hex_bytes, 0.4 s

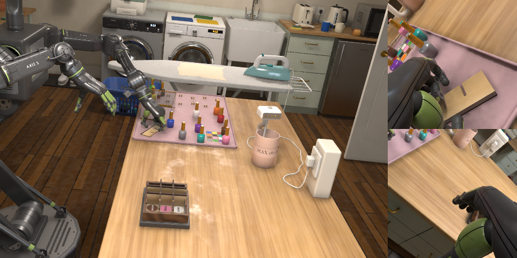R -277 569 1332, 0 100 0, 99 0 16, 96, tips 15 -12 123, 21 106 124, 4 106 125, -13 107 122, -28 104 102. L -94 775 1660, 0 100 -1, -91 1 42, 32, tips 15 -15 108, 16 -79 109, 6 -44 74, -10 -40 66, -21 -39 60. Base. Camera 1626, 4 41 91, 99 -11 0

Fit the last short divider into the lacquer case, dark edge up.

7FF7FB7FF8008008000008008008008008008008008008008008008008008008008028068607F68007E6AC0800800800800800800800800800800800800800800800800800800
